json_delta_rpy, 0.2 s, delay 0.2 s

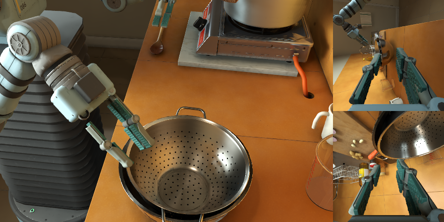R 504 -527 222, 68 -33 -65, 52 85 12, 34. L 482 -5 194, -10 -94 -33, 0 34 -94, 32. Camera 605 -880 638, -9 73 -68, 99 12 0

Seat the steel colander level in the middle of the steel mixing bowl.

{"right": {"position": {"x": -4.1, "y": 4.6, "z": 5.6}}}
